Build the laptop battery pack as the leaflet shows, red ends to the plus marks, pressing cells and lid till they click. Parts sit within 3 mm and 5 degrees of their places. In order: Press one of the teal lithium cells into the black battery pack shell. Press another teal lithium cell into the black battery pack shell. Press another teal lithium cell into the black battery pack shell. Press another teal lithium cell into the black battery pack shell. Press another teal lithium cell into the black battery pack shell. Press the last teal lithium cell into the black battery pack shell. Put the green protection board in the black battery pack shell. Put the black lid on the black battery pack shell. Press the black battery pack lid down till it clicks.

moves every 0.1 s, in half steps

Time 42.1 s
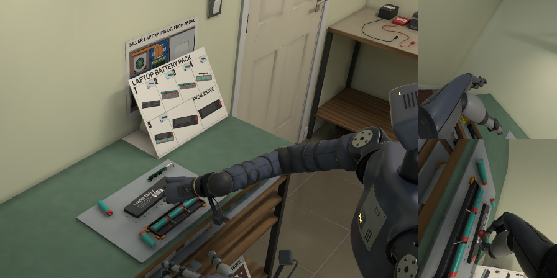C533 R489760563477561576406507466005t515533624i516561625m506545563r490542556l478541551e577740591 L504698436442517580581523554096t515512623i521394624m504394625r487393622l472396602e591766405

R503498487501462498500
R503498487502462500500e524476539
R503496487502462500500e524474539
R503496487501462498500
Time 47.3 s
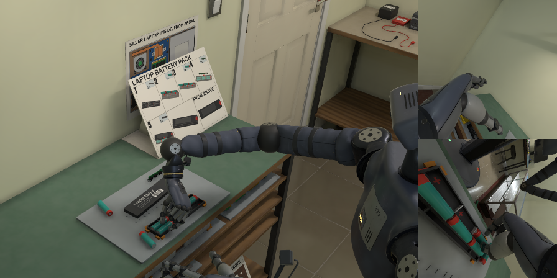C533 R486767538454582466578518440007t515532623i516564625m506545563r490543556l478541551e561719589 L504698436442517580581523554096t515512623i521394624m504394625r487393622l472396602e592766405

R496490507488502486500t502494502
R498492507491500488500t502494502
hold
Rt500501500m500500502r500499502l500499501
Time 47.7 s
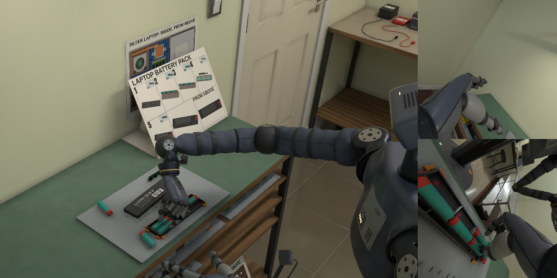C533 R486766539460583461579509439014t517526625i516564625m506545563r490543556l478541551e559718586 L504698436442517580581523554096t515512623i521394624m504394625r487393622l472396602e592766405

Rt499503499m500500504r500497503l500499503
Rt498503499m500499504r500498506l501498506
R500498500500500498500t499507499i500498500m500499510r500499508l501498508
R498500500494502491500t499505500i500497501l501499506
